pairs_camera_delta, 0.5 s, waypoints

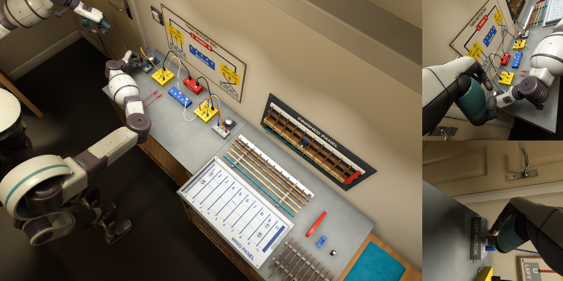R -419 -483 1765, 71 3 71, -20 -95 24, 0, tips 19 49 152, 24 74 155, 9 55 79. L -570 -554 1472, 1 43 90, -100 2 0, 7, tips 24 -39 133, 26 -78 135, 9 -55 93. Base. Camera 1421, -1 -43 -90

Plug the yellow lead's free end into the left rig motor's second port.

R: position x=+2 y=+1 z=+5 rotation rx=-0.9 ry=-0.2 rz=+0.3 grip=+1 thumb thumb_x=+8 thumb_y=+36 thumb_z=-18 index index_x=+8 index_y=-40 index_z=-21 middle middle_x=+0 middle_y=+0 middle_z=+0 | L: position x=+1 y=-1 z=+0 grip=-1 thumb thumb_x=+0 thumb_y=+0 thumb_z=+0 index index_x=-1 index_y=-1 index_z=+0 middle middle_x=+0 middle_y=+0 middle_z=+0 | base forward=+0 left=+0 turn_left=+0.0
